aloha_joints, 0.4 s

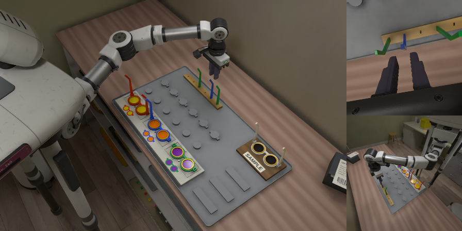R joints -10 101 87 65 81 97 145, 826 -243 165, 0 0 -100, 34 94 0, 20. Torso joints 605. Base. Camera -111 -735 1134, 52 39 -76, 59 -81 -1
[-0.181, 1.763, 1.518, 1.126, 1.418, 1.701, 2.524, 0.18, 0.605, 0.000, 0.000, 0.000]

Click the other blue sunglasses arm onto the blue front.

[-0.185, 1.753, 1.523, 1.137, 1.426, 1.689, 2.519, 0.18, 0.605, 0.000, 0.000, 0.000]
